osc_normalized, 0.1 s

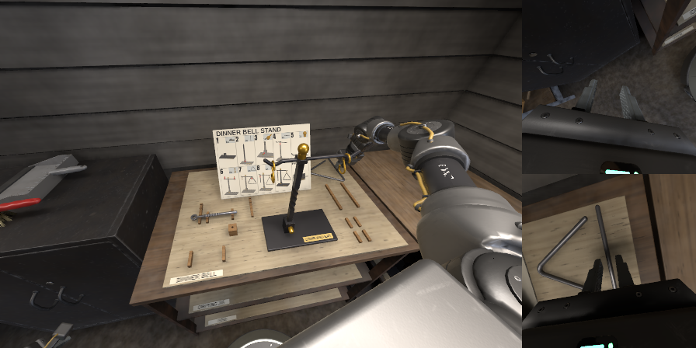R 620 -687 834, 36 -9 -93, -24 -97 0, 24. L 367 429 727, 46 9 -88, -74 -51 -44, 42. Base. Head -23 41. Camera 128 -33 1395, 69 -29 -66, -39 -92 0

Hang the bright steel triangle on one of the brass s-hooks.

[0.012, -0.001, -0.033, 0.000, 0.000, 0.000, 0.56, 0.000, 0.000, 0.000, 0.000, 0.000, 0.000, 0.24, 0.000, 0.000, 0.000, 0.000, 0.000]
